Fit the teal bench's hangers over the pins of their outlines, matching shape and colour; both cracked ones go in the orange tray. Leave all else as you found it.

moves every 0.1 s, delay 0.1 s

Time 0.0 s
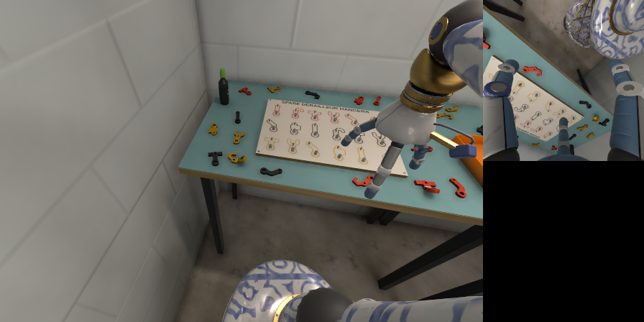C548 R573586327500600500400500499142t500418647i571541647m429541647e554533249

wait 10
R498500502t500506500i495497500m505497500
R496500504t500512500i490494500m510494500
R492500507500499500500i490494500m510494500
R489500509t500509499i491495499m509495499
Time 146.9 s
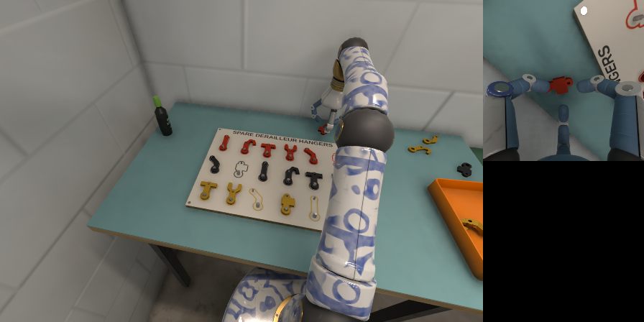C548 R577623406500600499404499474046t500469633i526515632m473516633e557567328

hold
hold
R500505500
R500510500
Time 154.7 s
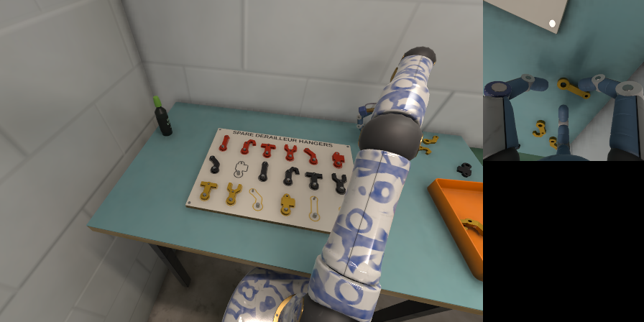C548 R613623391499600499533501594051t500466634i529517635m471517635e568567324

hold
hold
R500502500500500499500t500506498i496498498m504497498
R500505500t500511498i491495498m509495498
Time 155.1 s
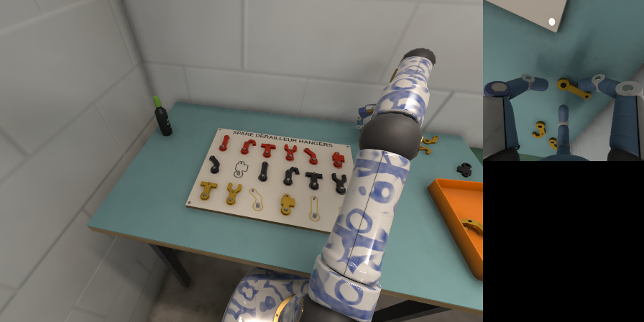C548 R613624391500600500533500594051t500466634i529516635m471517635e567566324

R499508500t500502499i498499499m502499499
R499511499t500502498i496497497m504498497
R500512500t500498500i497498499m504498499
R500511500t500505500i496498500
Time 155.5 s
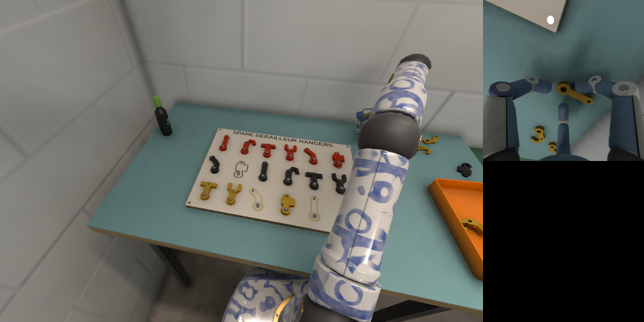C548 R613628391500600500533500594039t500472632i523513632m476514632e566566324

R500509500t500501500i495498499m505497499
R499506500t500503498i493496497m507496497
R500503500t500503500i499500500m500500501
Rt500502500i498499500m502499500
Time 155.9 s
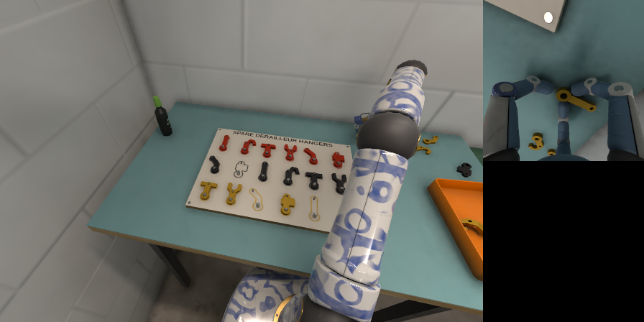C548 R613631391500600500533500594027t500475631i517510631m483510631e566566325

Rt500504499i496498498m504498498
Rt500501501i502501501m498501501
Rt500502501i500500501m500500501
Rt500504502i502501502m498501502
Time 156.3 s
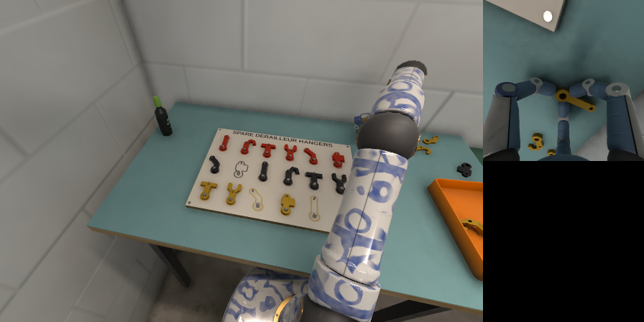C548 R613631391500600500533500594024t500478631i517510631m484509631e566566325

Rt500504501i501501501
Rt500504501
Rt500504501
hold
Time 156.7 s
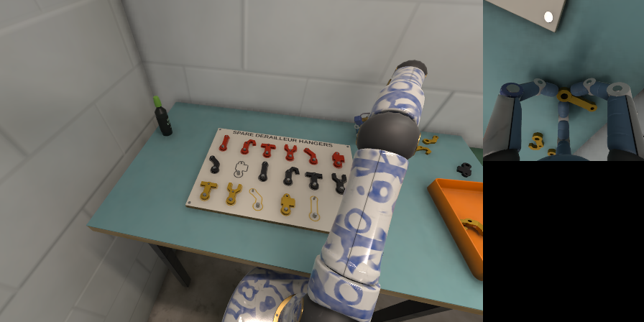C548 R613631391500600500533500594022t500483632i518511632m483510632e566566325

Rt500504500
Rt500504500
Rt500504500
Rt500500499i498498499m503498499
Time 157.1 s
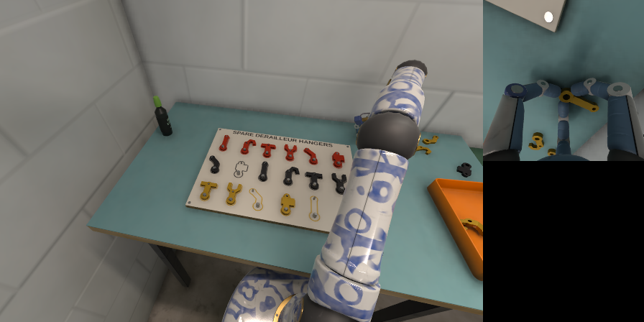C548 R613631391500600500533500594020t500487632i518511632m483510632e566566325

Rt500503497i492495495m508495495
Rt500506494i487492491m513493491
R500499500t500508494i486493491m514493491
R500492500t500507495m513494492
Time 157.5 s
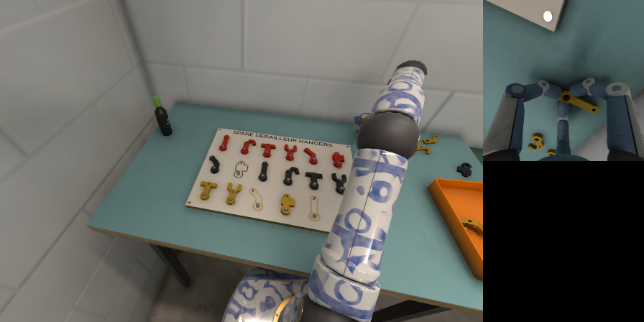C548 R613631391500600500533500594016t500488631i517509631m484508631e566566325

R498483498m512495493
R491473490
R481467479500499500500
R469472465500498500500
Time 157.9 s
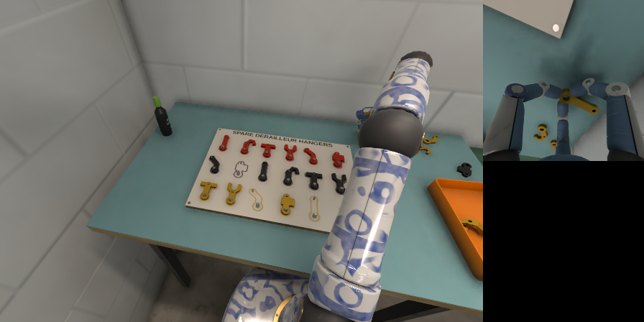C548 R610623388500600500533500594016t500488631i517509631m485508630e565563322

R459481454500497500500
R453490447499497500500
R452496446499497500500
R453499446
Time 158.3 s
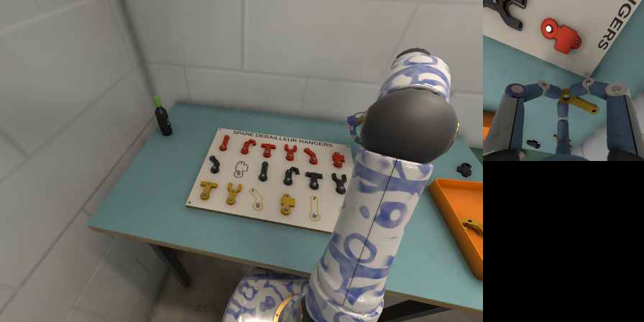C548 R594616369501600501529499596016t500488631i517509631m485508630e552543305

R453499446499497501500
R452499446498497501500
R452500447498497501500
R452500448499497501500
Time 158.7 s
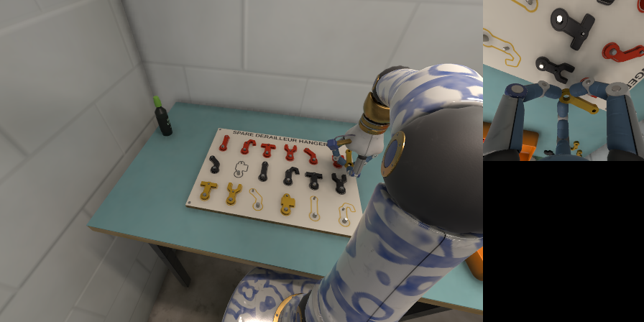C548 R574616347501600501525499597016t500488631i517509631m485508630e543532279

R452501447499497501500m512496494
R455504449
R460507455498498500500
R470511466
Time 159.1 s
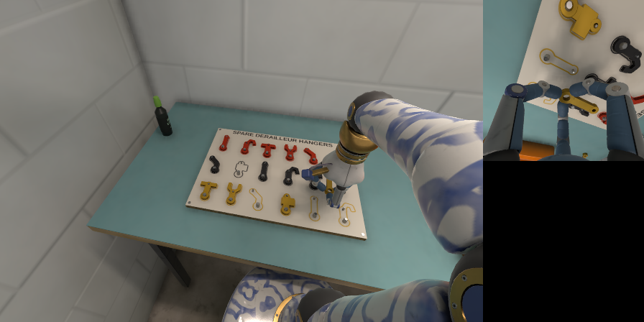C548 R555618326501600501522499598016t500488631i517509631m485508631e541531252

R483513480499499501500
R492511492
R498506498
hold
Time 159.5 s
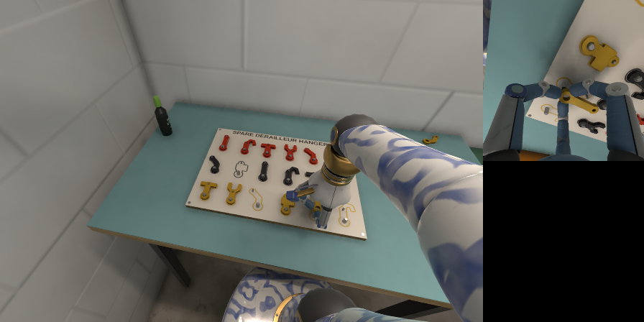C548 R548622319501600500520500598016t500488631i517509631m485508631e541533243

R500501500
Rt500506496i486494491m513497493
hold
hold
R500501498500499501500
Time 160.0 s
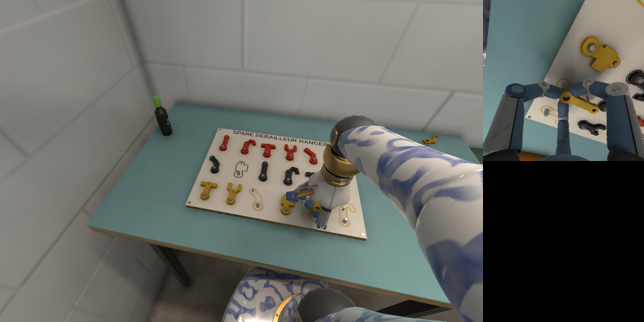C548 R548623319500600500520500598016t500488631i517509631m485509631e541533243

R499503496500498501500
R499504497500498501500
R500505498
R500506499
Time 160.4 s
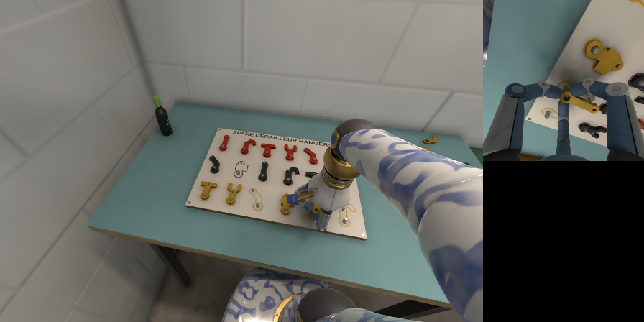C548 R548624318499600500518500598016t500488631i517509631m485509631e541533242

R500507500
R500508500
R500508500
hold
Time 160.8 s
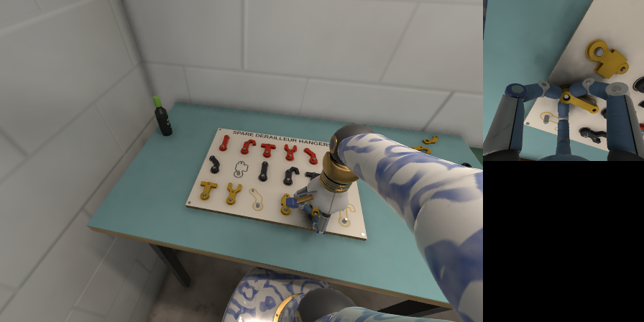C548 R548627317499600500518500598016t500488631i517509631m485509631e541532244

R500501500
hold
Ri485494490
Rt500505498i489496493m510497496
Rt500502499i496498498m504499499
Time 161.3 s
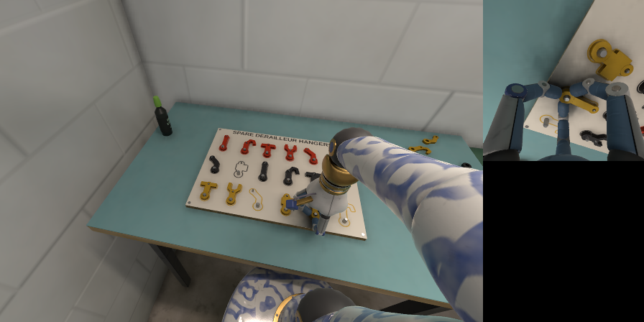C548 R548628317499600500518500598016t500488631i517509631m485509631e541532244

R500499500t500499500i501500500m500501500
Rm499500499
R500498500t500498500i502501500m499501499
R500493500t500497499m498501499
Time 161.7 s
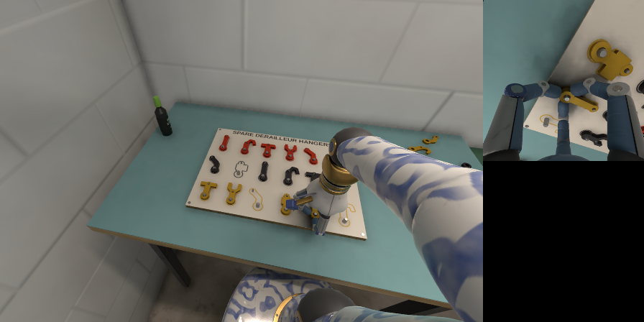C548 R548628317499600500518500598019t500487631i518510632m483509632e541532244

R500486500t500496500i503502500m497502500
R500476500
R500467500t500498500m499501500
R500469500500500499500t500495501i500500501m500500501
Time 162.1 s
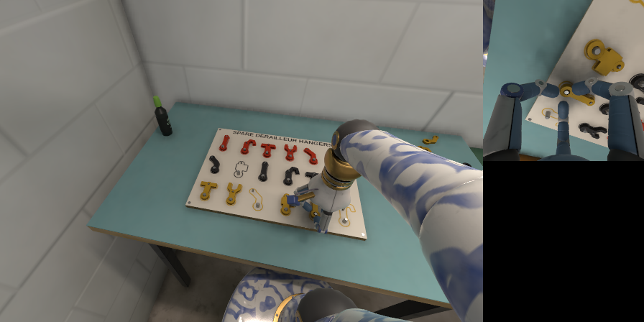C548 R548622317499600500518500598025t500484631i520512632m481511631e541533241

R500477500i498499500
R500489501t500495501
R500496501t500498501i499499500
hold
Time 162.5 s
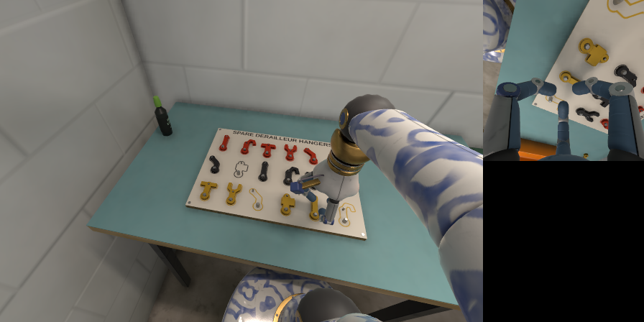C548 R548612317500600500518500598028t500479632i520511632m481511632e541534238

Rt500499501
hold
B499496500
B497488500
B495478500
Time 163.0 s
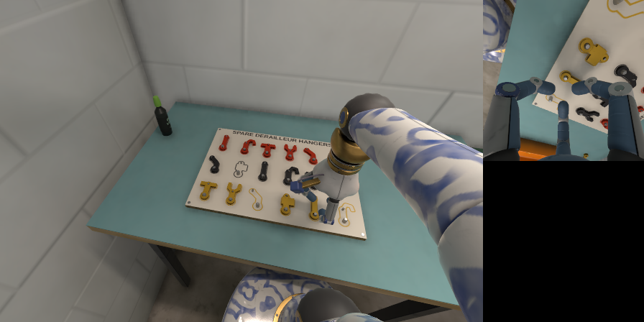C548 R548612317500600500518500598029t500477633i520511632m481511632e541534239

B494470500
B492463500
B491458499
B490454499
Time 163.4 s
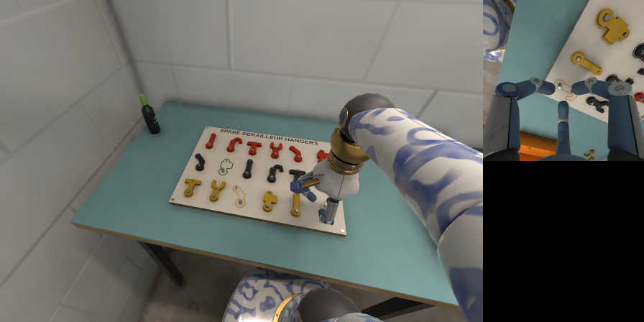C548 R548612317500600500518500598029t500477633i520511632m481511632e539534239

B489451499
B489450500
B490451500
B490454500
